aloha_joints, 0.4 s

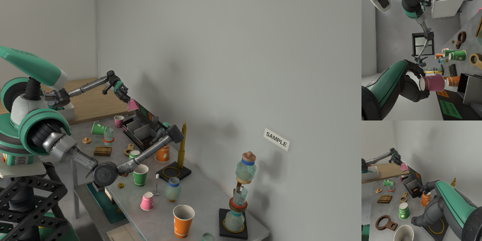R joints 59 44 1 74 100 -103 -16, 538 -323 1009, -23 59 -77, 75 62 24, 76, tips 15 1 124, 24 92 126, 6 92 126, -10 40 66, -21 39 59. L joints 71 33 -32 70 125 -85 -122, 614 102 1011, 46 -76 -47, 71 63 -32, 38, tips 15 -19 125, 24 -71 125, 6 -72 125, -10 -40 63, -21 -40 57. Torso joints 173. Base. Camera -205 -1459 1795, 55 70 -45, 81 -57 10
[1.238, 0.572, -0.550, 1.215, 2.174, -1.477, -2.133, 0.39, 0.015, -0.019, 0.125, 0.024, -0.071, 0.125, 0.006, -0.072, 0.125, -0.010, -0.040, 0.063, -0.021, -0.040, 0.057, 1.026, 0.772, 0.012, 1.294, 1.739, -1.796, -0.281, 0.79, 0.015, 0.001, 0.124, 0.024, 0.092, 0.126, 0.006, 0.092, 0.126, -0.010, 0.040, 0.066, -0.021, 0.039, 0.059, 0.173, 0.000, 0.000, 0.000]

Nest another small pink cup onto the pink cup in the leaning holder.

[1.264, 0.675, -0.638, 1.320, 2.021, -1.533, -2.151, 0.24, 0.015, -0.022, 0.125, 0.024, -0.070, 0.125, 0.006, -0.070, 0.125, -0.010, -0.041, 0.063, -0.021, -0.040, 0.057, 0.934, 0.987, -0.102, 1.338, 1.870, -1.802, -0.621, 0.79, 0.015, 0.001, 0.124, 0.024, 0.092, 0.126, 0.006, 0.091, 0.126, -0.010, 0.040, 0.065, -0.021, 0.039, 0.059, 0.174, 0.000, 0.000, 0.000]
